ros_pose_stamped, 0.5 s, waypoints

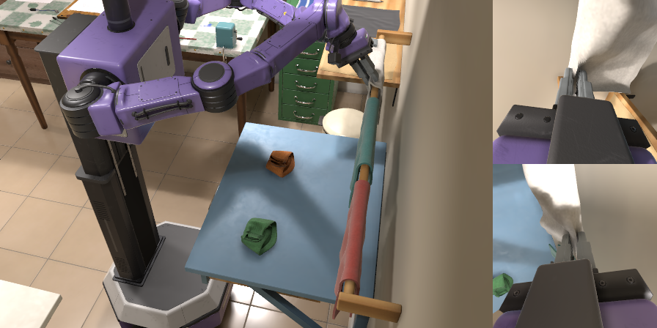R 671 110 1169, 61 0 -80, 80 0 61, 12. L 662 289 1158, 97 0 -23, -23 -1 -97, 10. Base. Camera 648 -963 1865, -21 69 -70, 97 26 -3
right_pose: {position: {x: 0.6706, y: 0.1103, z: 1.1690}, orientation: {x: 0.669, y: 0.671, z: 0.227, w: 0.226}}
right_gripper: {position: 0.0119}
left_pose: {position: {x: 0.6618, y: 0.2894, z: 1.1580}, orientation: {x: -0.556, y: 0.553, z: -0.441, w: 0.437}}
left_gripper: {position: 0.0099}
base: {forward: 0.0000, left: 0.0000, turn_left: 0.000}

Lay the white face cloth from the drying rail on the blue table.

right_pose: {position: {x: 0.6706, y: 0.1099, z: 1.1702}, orientation: {x: 0.670, y: 0.672, z: 0.224, w: 0.223}}
right_gripper: {position: 0.0057}
left_pose: {position: {x: 0.6604, y: 0.2889, z: 1.1579}, orientation: {x: -0.554, y: 0.555, z: -0.439, w: 0.440}}
left_gripper: {position: 0.0069}
